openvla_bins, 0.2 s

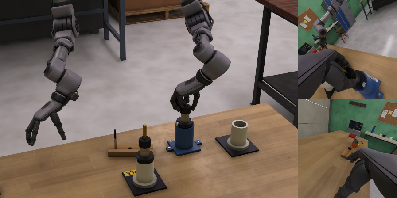R -359 144 1761, 7 99 13, -89 12 -43, 96, tips 15 -12 123, 26 105 124, 5 106 125, -16 106 122, -40 102 103. L 137 31 1853, -1 88 48, 99 8 -12, 35, tips 19 -22 124, 23 -72 126, 5 -72 125, -12 -43 56, -28 -41 51. Camera 1112, 0 -87 -49

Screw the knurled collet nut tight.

128 128 128 128 128 128 255 128 128 128 128 128 128 128 128 128 128 128 128 128 128 128 128 128 128 128 128 128 91 128 129 127 128 128 128 128 127 128 128 128 128 128 128 128
